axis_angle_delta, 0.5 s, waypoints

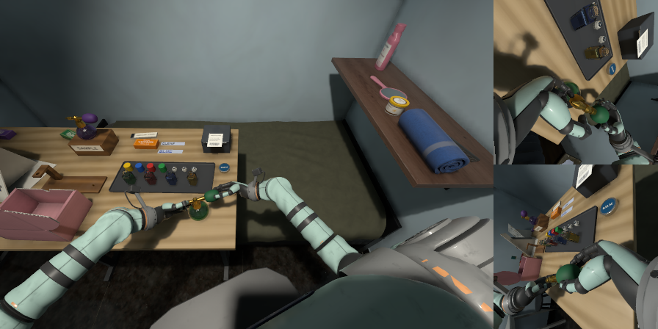R 430 -85 92, 2 100 2, 80 0 -60, 33, tips 14 14 105, 17 59 106, 5 60 105. L 429 -2 92, -6 -100 -2, -39 1 92, 26, tips 13 -13 91, 13 -66 91, 6 -37 62. Base. Head -24 48. Camera 89 -32 652, 57 -27 -77, -41 -91 2

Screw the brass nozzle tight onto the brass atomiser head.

right position: -0.1 0.0 0.1; rotation: 0.23 -0.97 -0.07 0.8; gripper: 6.5; thumb: -0.1 -1.4 0.0; index: 0.0 1.8 0.0; middle: -0.1 1.9 0.0
left position: 0.0 0.1 0.0; rotation: -0.39 0.89 0.22 0.4; gripper: 2.6; thumb: 0.0 0.0 0.1; index: 0.0 0.0 0.0; middle: 0.0 0.0 -0.1
base: 0.0 0.0 0.0
head: 0.1 -0.1
